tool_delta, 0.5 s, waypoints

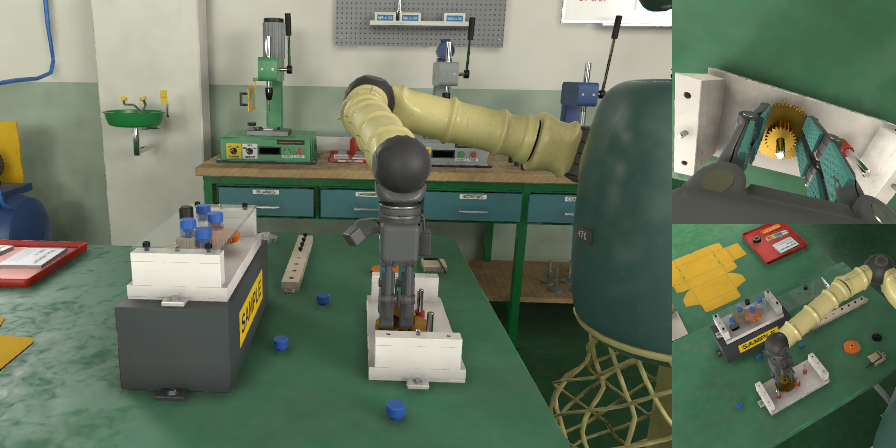R 99 360 871, 0 100 0, 4 0 100, 45. Base. Camera 1271, 0 25 97, 100 -2 0

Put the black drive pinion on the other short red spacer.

R501501484500500500500 B500500500
